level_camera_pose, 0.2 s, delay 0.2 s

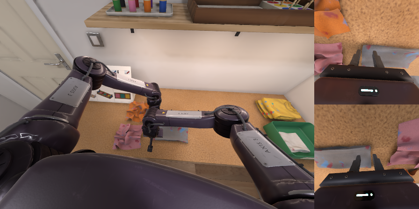R -17 681 243, 6 97 22, -100 5 5, 36. L -12 681 328, 4 97 -23, 100 -5 -5, 36. Base. Camera 729, 0 81 59, 100 0 0
R496670311506597522400505505036 L497670332504597477600495495036 B500500500

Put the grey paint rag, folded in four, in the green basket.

R496671311 L497671332
